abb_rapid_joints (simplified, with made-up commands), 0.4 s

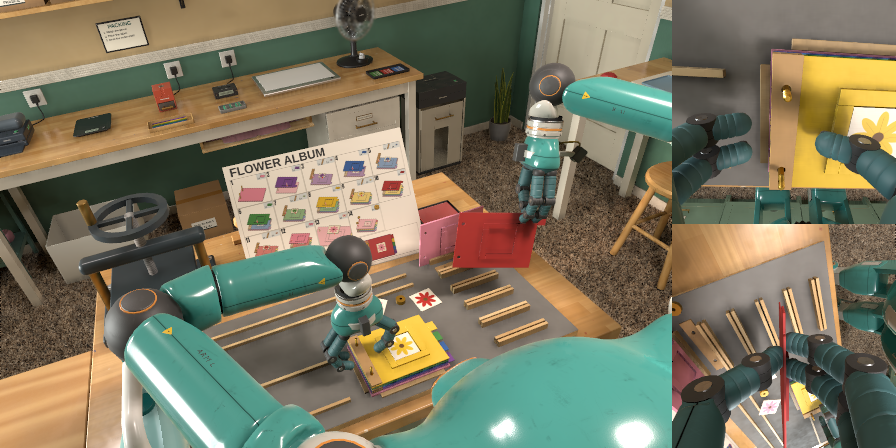R joints 94 81 -63 95 -59 102 57, 425 -289 1088, -21 22 -95, -93 24 27, 0, tips 0 -7 145, 12 7 146, -12 6 146. L joints 96 53 -79 119 -89 80 -4, 375 83 930, -1 -3 -100, 0 -100 3, 44, tips 0 31 132, 12 -30 134, -12 -30 134. Torso joints 469. Base. Camera -157 262 1638, 78 -23 -59, -35 -93 -10
T_ROB_R: MoveAbsJ [94.0,80.7,-63.2,94.6,-59.4,102.2,56.6], v10, fine, tool0;
T_ROB_R: g_MoveTo 0.0;
T_ROB_R: Set_thumb [0.0,-6.7,145.1];
T_ROB_R: Set_index [11.5,6.8,145.7];
T_ROB_R: Set_middle [-11.5,5.6,146.4];
T_ROB_L: MoveAbsJ [95.9,52.8,-78.9,119.2,-88.6,80.4,-3.7], v10, fine, tool0;
T_ROB_L: g_MoveTo 43.7;
T_ROB_L: Set_thumb [0.0,30.6,132.1];
T_ROB_L: Set_index [11.5,-30.1,134.1];
T_ROB_L: Set_middle [-11.5,-30.2,134.1];
Set_torso [468.9];
Set_base [0.0,0.0,0.0];

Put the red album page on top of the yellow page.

T_ROB_R: MoveAbsJ [94.7,74.1,-65.8,92.2,-47.5,99.0,72.2], v200, fine, tool0;
T_ROB_R: Set_thumb [0.0,13.5,134.0];
T_ROB_R: Set_index [11.5,-10.1,136.8];
T_ROB_R: Set_middle [-11.5,-17.2,133.5];
T_ROB_L: MoveAbsJ [98.6,58.4,-74.4,123.9,-85.5,80.1,1.9], v150, fine, tool0;
T_ROB_L: g_MoveTo 117.3;
T_ROB_L: Set_thumb [0.0,70.2,146.3];
T_ROB_L: Set_index [11.5,-68.1,147.5];
T_ROB_L: Set_middle [-11.5,-67.7,147.5];
Set_base [-0.1,0.2,0.0];
